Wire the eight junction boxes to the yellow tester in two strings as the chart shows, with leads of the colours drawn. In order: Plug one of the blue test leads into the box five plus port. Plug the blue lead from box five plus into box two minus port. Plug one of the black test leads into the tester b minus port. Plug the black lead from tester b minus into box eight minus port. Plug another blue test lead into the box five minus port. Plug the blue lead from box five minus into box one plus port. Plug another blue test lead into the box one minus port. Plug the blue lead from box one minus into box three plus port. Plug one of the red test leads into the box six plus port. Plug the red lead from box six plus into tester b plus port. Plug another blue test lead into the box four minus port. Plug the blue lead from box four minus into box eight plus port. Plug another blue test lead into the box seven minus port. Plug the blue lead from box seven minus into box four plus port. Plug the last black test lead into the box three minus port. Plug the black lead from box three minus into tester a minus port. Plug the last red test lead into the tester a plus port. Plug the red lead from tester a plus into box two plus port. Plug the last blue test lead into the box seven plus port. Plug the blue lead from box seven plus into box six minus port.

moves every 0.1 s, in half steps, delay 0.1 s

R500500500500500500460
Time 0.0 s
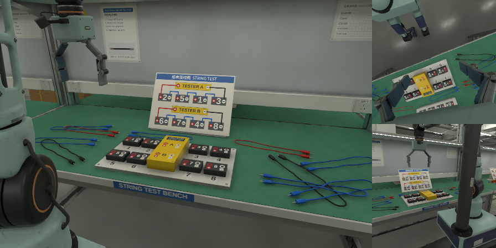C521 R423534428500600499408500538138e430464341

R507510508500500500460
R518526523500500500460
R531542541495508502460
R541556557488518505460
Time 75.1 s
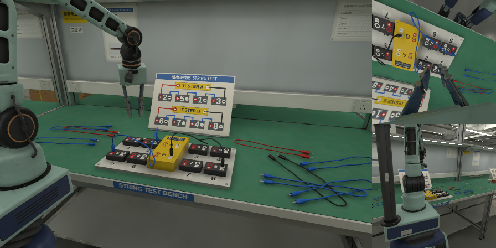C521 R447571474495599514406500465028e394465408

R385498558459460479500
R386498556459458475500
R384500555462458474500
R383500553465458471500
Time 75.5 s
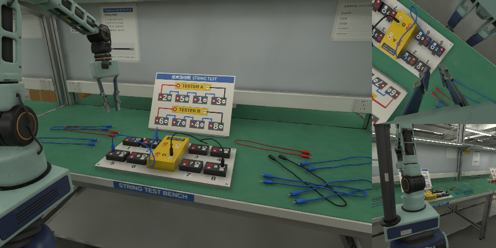C521 R421571486513598485421501439028e388466418

R383500553467458467500
R381504552470458467500e422544582
R382512550474458464500
R391534545477458461500
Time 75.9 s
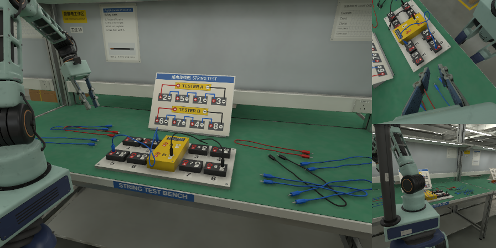C521 R396571497543585471444500417028e375474435

R403560540480458460500
R424590531484462460500
R447608520487466464500
R472608510492476476500
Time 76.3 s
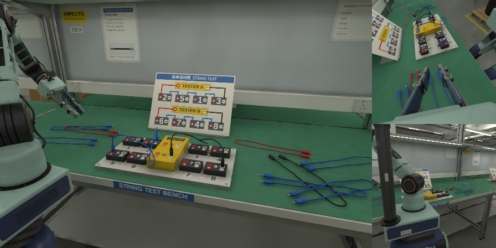C521 R376586505574564478471500404028e354490450

R493594505498488490500
R508564502
R514540498
R513520497
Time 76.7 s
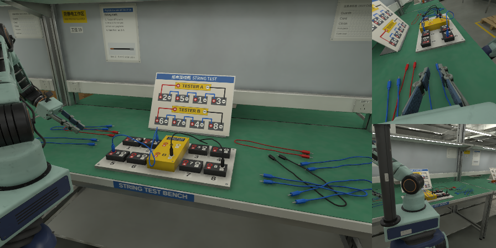C521 R375603506581557483479500402028e344504457

hold
R503500499
hold
hold
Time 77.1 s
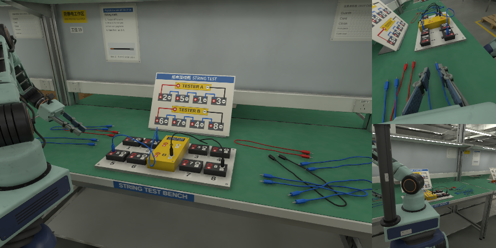C521 R376605505580557483479500402028e345505458

hold
R513512491
R529526483500498500500
R536532482500496500500
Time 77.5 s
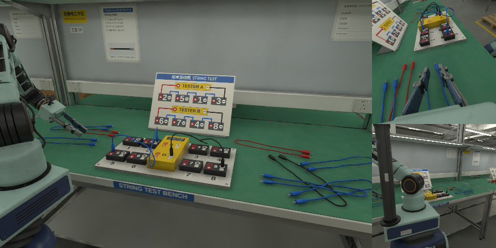C521 R378607504580557483479500402028e345504458

R533536483500496500500
R526536489
R518532496500498500500
R512526499
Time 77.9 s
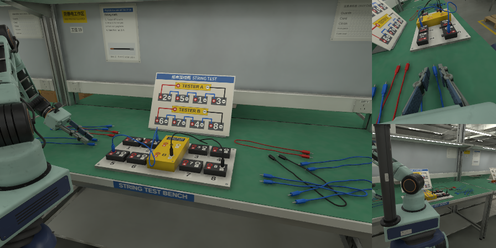C521 R385615501581557485482500402028e346505459

R508520497
hold
hold
R500504500499500502490
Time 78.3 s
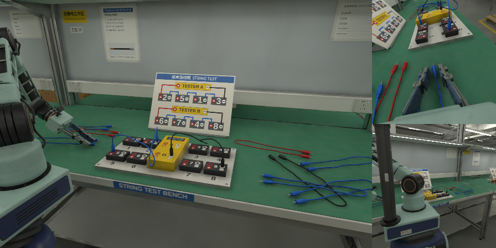C521 R387618501581557485482500402028e346507460

R500504500499500502490
R500504500500500500490
R499504497500500500490
R501502498499500502491
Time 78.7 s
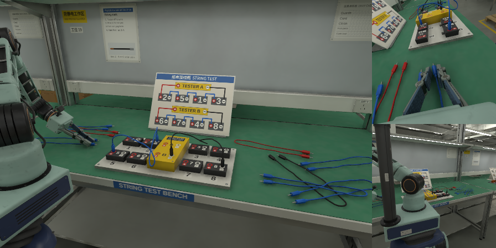C521 R387618501581557485482500402017e346507460

R499502502501500503487
hold
hold
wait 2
R500472500
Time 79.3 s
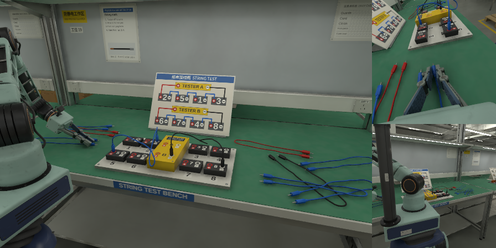C521 R387618501581557485482500402012e346507460

R504438497500500504500
R516404490504502522500e553398444
R528390485508502542500e591368414
R535386480509504556500
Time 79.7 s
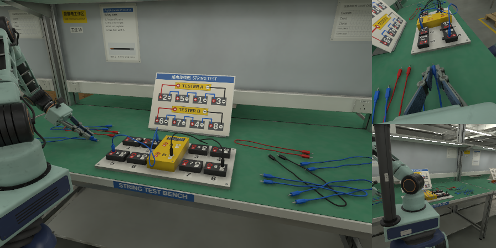C521 R388606500576563486482500402012e351495454

R541390476512506565500
R551398470513506567500
R562410462512504565500
R576432452514504565500
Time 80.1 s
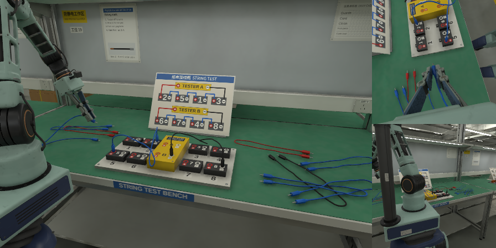C521 R397582495539592492479500402012e378470427

R588458442514506565500
R595484436514506565500
R598502436514504565500
R600516437516502565500
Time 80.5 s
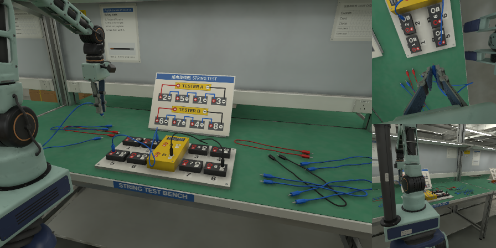C521 R415572483490600502475500403012e390465409

R596528439518502561500
R580558449515502546500
R560588461508502529500
R533598474503500513500e570548561
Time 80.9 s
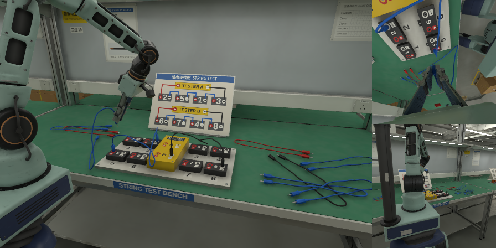C521 R436578471449585515472500404012e408471422

R515590488
R502566496
R500544500
R500524500
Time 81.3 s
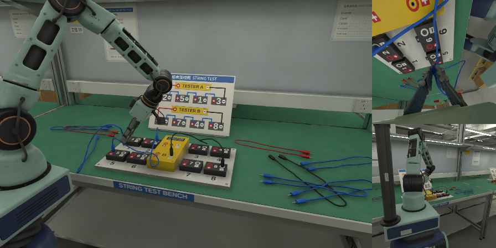C521 R441598467444581516472500404012e421481433

hold
R498502499
hold
hold
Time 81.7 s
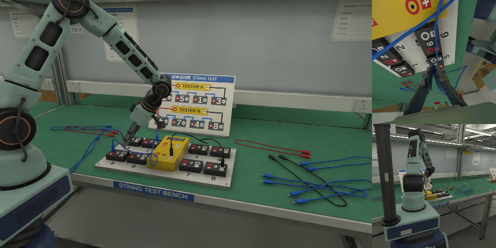C521 R441600467444582516472500404012e421481433

hold
hold
hold
hold
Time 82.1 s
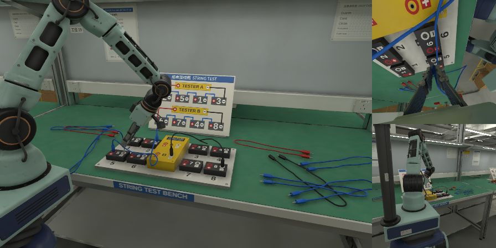C521 R440600467444582516472500404012e421481433

hold
hold
hold
hold
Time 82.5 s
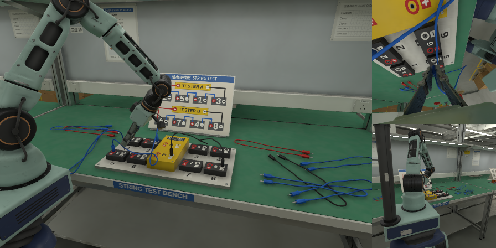C521 R440600467444582516472500404012e421481433

hold
hold
hold
hold
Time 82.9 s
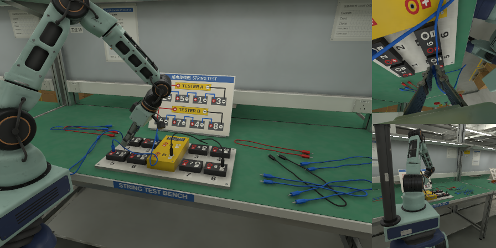C521 R440600467444582516472500404012e421481433

R497506496
R494510495499500502500
R496512495
R498512499
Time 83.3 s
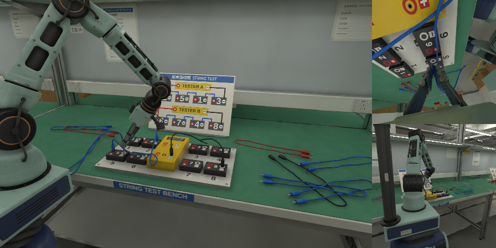C521 R440601466444581516472499404012e421481434

R500512500
R500510500
R500506500
R500504500
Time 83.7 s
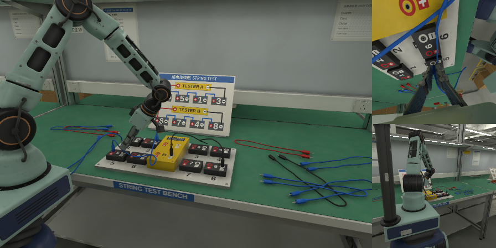C521 R440604466444581516472499404012e423482435

hold
hold
R500512500
R500524500
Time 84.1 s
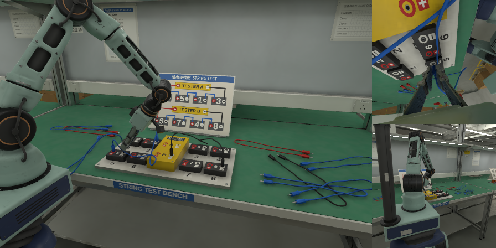C521 R440604466444581516472499404012e423482435

R500530500
R500528500
R500524500
R500522500499500497500
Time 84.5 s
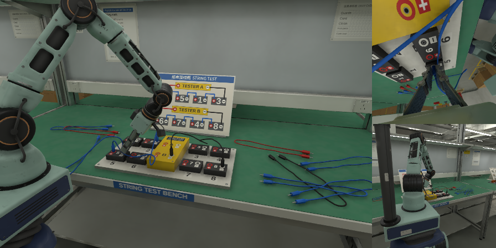C521 R440607466442580516472500404012e425485436

hold
hold
R499508502
R499498502
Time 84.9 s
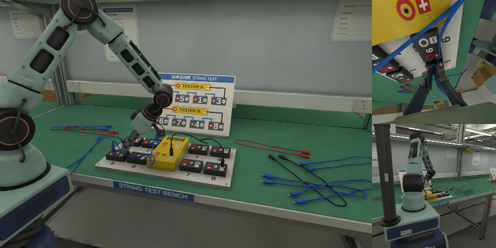C521 R440607466442580517472500404012e426485436

R500496500
R500496500
hold
hold
R502496501500500500511
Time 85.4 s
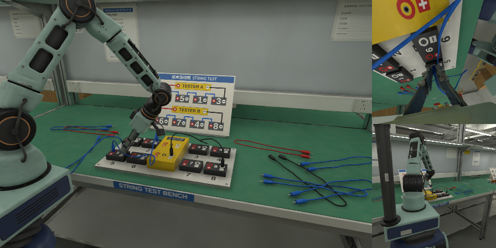C521 R440607466444581516472499404012e424484435

hold
hold
hold
R506488496500500500505
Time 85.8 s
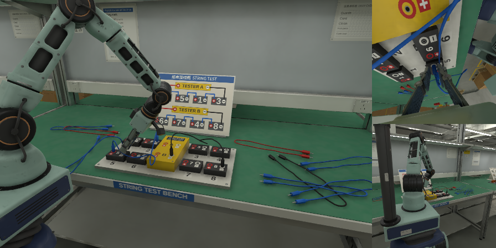C521 R440606466444581516472499404023e424484435

R516462495
R517430497500494496500e470474480
R507402504498486490500
R489392517497474480500
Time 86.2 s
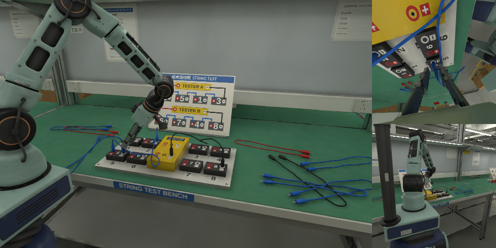C521 R443598466444582515474500404028e421480432

R468396531495464470500
R444414548496454464500
R423442559499450462500
R415466564501452462500
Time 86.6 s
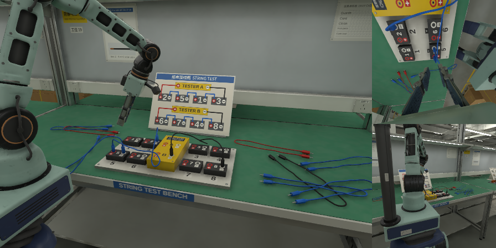C521 R436576472461592501499500400028e403470423

R417484561506456467500
R431494552507464472500
R446498540508472480500
R464498526506482488500
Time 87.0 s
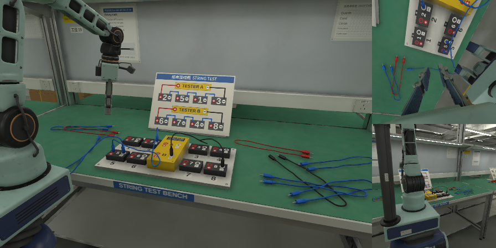C521 R419572485487599495531499405028e392466416

R485500512503492495500
hold
hold
R501500498
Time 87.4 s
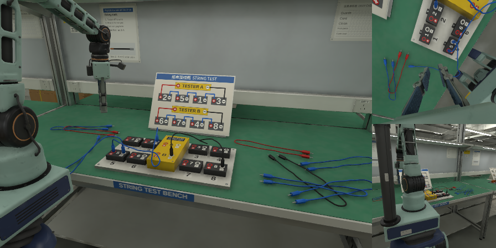C521 R414571488493600496539499408028e390466415

hold
hold
R501500498
hold
